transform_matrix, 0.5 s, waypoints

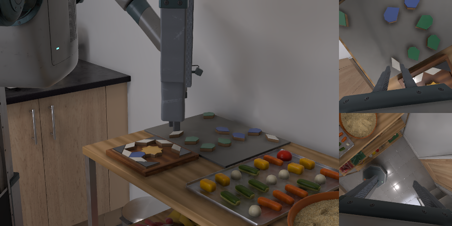R 403 -446 1332, 0 0 -100, 0 -100 0, 128. L 313 601 910, 0 0 -100, 39 -92 0, 37. Base. Camera 445 -994 1487, -9 94 -32, 100 10 1
right matrix: 1.000 0.000 -0.002 0.403 0.000 -1.000 0.001 -0.446 -0.002 -0.001 -1.000 1.332; gripper: 0.128
left matrix: 0.921 0.388 -0.002 0.313 0.388 -0.921 0.005 0.601 0.000 -0.005 -1.000 0.910; gripper: 0.037
base: 0.000 0.000 0.000

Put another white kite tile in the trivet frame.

right matrix: 1.000 0.000 -0.002 0.404 0.000 -1.000 0.002 -0.446 -0.002 -0.002 -1.000 1.332
left matrix: 0.918 0.397 0.006 0.314 0.397 -0.918 0.002 0.599 0.006 0.001 -1.000 0.889
